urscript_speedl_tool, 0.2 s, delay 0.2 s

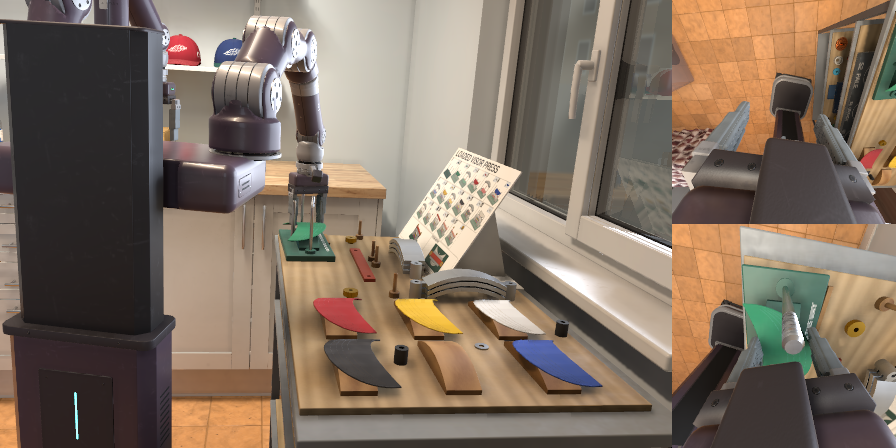R -55 376 1579, 0 100 1, 90 0 44, 66. L -429 165 1481, 0 100 0, 99 0 -13, 94. Base. Camera 455, 1 24 97, 100 -6 0

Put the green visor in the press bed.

speedl(in_tool([0.000, -0.006, 0.010, 0.00, 0.00, 0.00]), a=5) # right
rq_move(103) # right
speedl(in_tool([0.000, 0.000, 0.000, 0.00, 0.00, 0.00]), a=5) # left
rq_move(0) # left
set_base([0.000, 0.000, 0.00])
